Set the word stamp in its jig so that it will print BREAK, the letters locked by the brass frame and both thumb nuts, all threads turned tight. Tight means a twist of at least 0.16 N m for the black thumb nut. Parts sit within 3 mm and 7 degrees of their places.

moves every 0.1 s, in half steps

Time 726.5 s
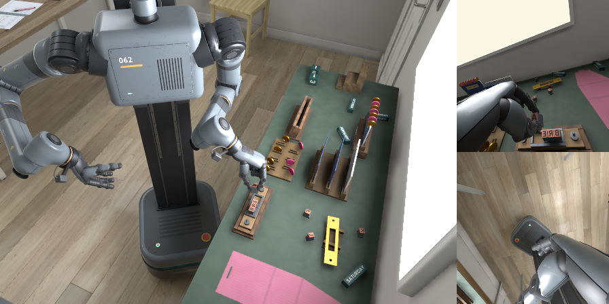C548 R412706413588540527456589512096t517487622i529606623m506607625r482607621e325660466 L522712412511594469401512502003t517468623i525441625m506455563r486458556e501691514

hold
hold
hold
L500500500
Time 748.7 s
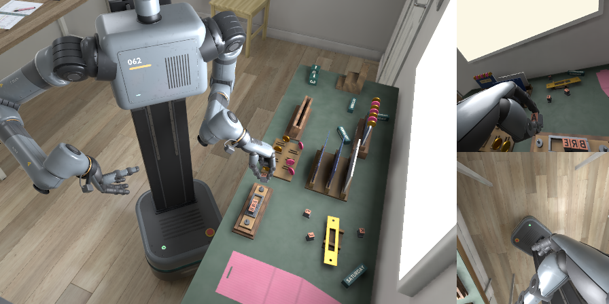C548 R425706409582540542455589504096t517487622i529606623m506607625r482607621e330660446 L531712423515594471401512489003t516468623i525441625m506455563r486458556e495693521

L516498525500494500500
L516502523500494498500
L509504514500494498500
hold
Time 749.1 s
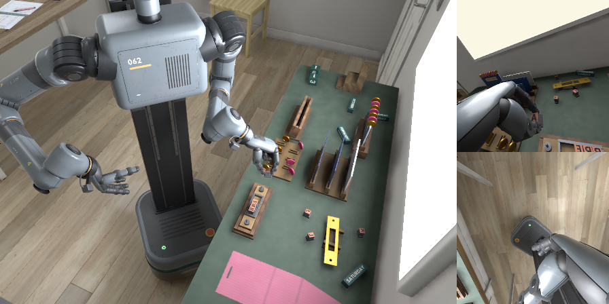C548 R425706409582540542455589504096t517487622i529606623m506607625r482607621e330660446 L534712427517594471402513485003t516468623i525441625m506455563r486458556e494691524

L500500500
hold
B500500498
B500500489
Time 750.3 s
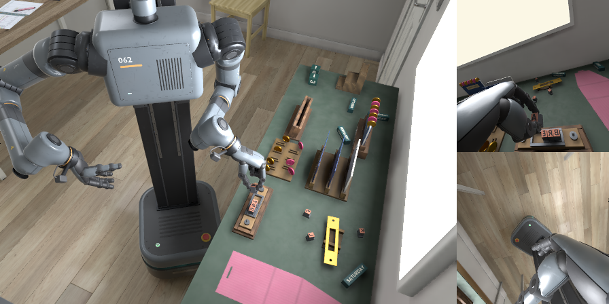C548 R412706413588540527456589512096t517487622i529606623m506607625r482607621e325660467 L522712412512594469401513502003t516468623i525441625m506455563r486458556e500691514

hold
hold
hold
hold
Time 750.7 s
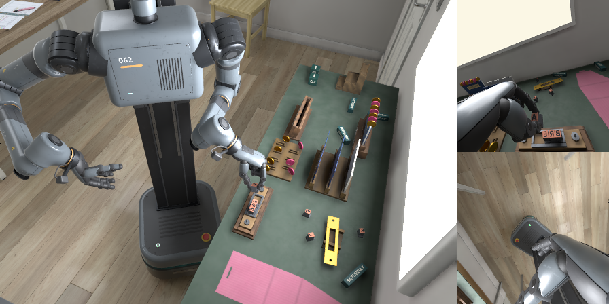C548 R412706413588540527456589511096t517487622i529606623m506607625r482607621e325660466 L522712412512594469401513502003t516468623i525441625m506455563r486458556e500691515

L500500498
L492498492500504502500
L484496483500506502500e514508482
L481498478500508500500e520510479
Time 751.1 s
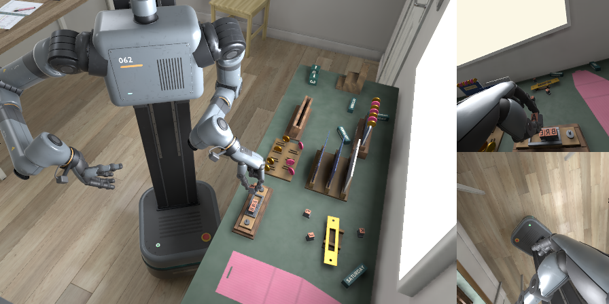C548 R412706413588540527456589511096t517487622i529606623m506607625r482607621e325660466 L520711410510594468401512505003t516468623i525441625m506455563r486458556e501692513

L483502479500508500500e511508483
L489504488t506484495
L495502497
hold
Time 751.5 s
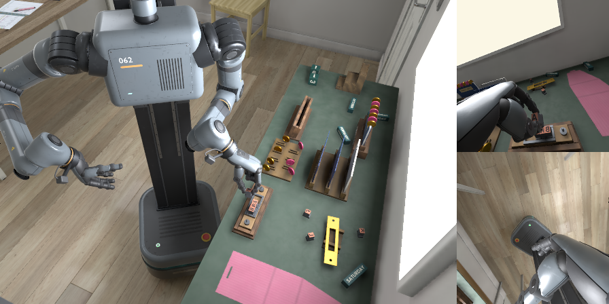C548 R412706413588540527456589512096t517487622i529606623m506607625r482607621e325660466 L518712408509594468401512508004t518469623i525441625m506455563r486458556e502693510

hold
Lt503483495 B500500502
B500500512
B500500529
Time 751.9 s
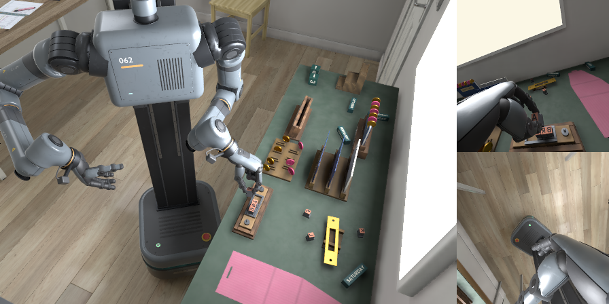C548 R414706412587540529456589511096t517487622i529606623m506607625r482607621e325660465 L519712409510594468401512505004t518469624i525441625m506455563r486458556e502693511

R502500500 L502500502 B500500546
B500500552
B500500547
B500500531
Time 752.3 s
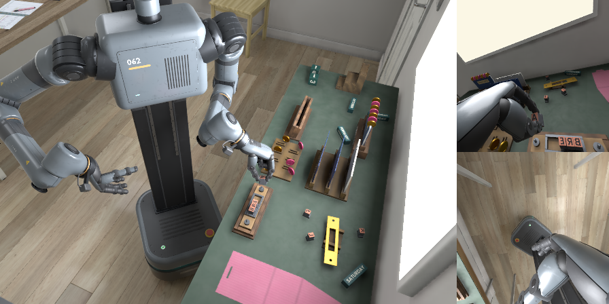C548 R425706409582540542455589504096t517487622i529606623m506607625r482607621e330661448 L530712422514594470401512491004t518469624i525441625m506455563r486458556e498693520

B500500512
R496500501 L498498498
hold
Lt502484495
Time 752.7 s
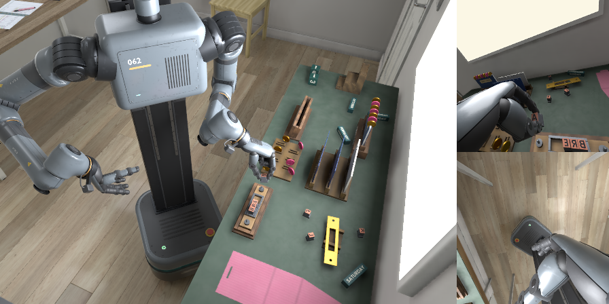C548 R425706409581540542455589504096t517487622i529606623m506607625r482607621e330660446 L530712422515594470401512490004t518469624i525441625m506455563r486458556e497693521

hold
hold
hold
L500500502
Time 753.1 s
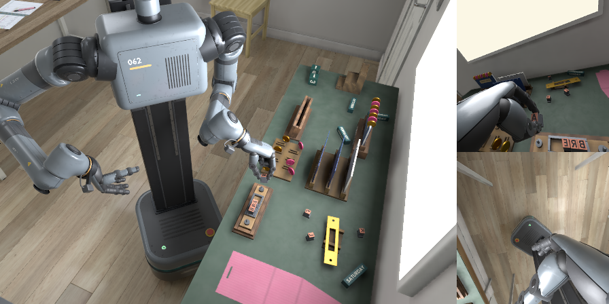C548 R425706409582540542455589504096t517487622i529606623m506607625r482607621e330660446 L530712422515594470401512490003t516468623i525441625m506455563r486458556e497693520

L507498511500496500500
L513496520500494500500
L516500523500494500500
L514504524500492498500
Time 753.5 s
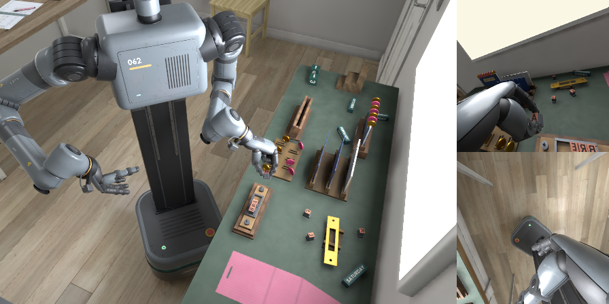C548 R425706409582540542455589504096t517487622i529606623m506607625r482607621e330660446 L533712426516594471402512486003t516468623i525441625m506455563r486458556e496692523

L507502515
hold
hold
hold
B500500495
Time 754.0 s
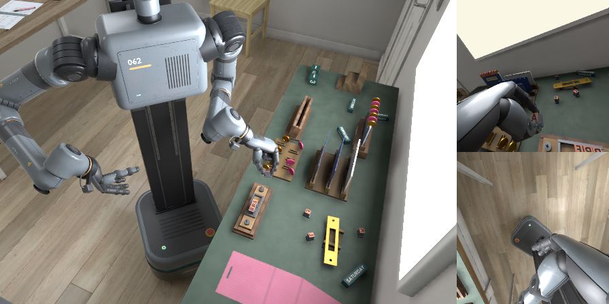C548 R425706409582540542455589504096t517487622i529606623m506607625r482607621e330660446 L534712427517594471402513485003t516468623i525441625m506455563r486458556e496691524

B500500480
B500500462
R498500500 B500500449
R496500501 L498500498 B500500449
